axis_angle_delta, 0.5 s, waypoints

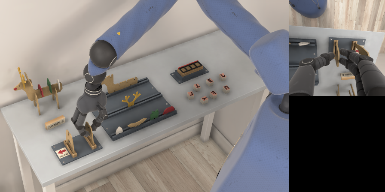R 670 144 77, 4 10 -99, 36 93 11, 13, tips 0 -18 176, 15 17 178, -15 17 178. Camera -151 1002 1416, 40 -59 -70, -79 -61 5

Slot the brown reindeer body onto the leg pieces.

position: 0.2 -0.6 5.1; rotation: 0.06 -0.02 1.00 2.0; gripper: 2.0; thumb: 0.0 -0.4 0.0; index: 0.0 0.3 0.0; middle: 0.0 0.3 0.0
